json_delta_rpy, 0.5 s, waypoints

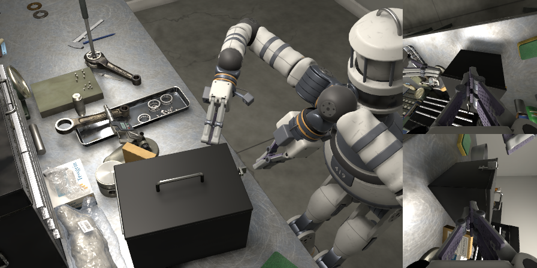R 428 -154 148, 62 69 -38, 25 28 93, 0. L 382 10 211, 36 -31 -88, 19 95 -26, 0. Camera 760 452 929, -30 -60 -74, -89 45 0

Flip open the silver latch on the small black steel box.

{"right": {"position": {"x": 0.5, "y": 4.9, "z": 0.0}, "rotation": {"roll": 0.4, "pitch": -0.2, "yaw": 0.0}}, "left": {"position": {"x": 4.3, "y": -3.0, "z": -9.3}, "rotation": {"roll": -0.4, "pitch": -0.2, "yaw": -0.2}}}
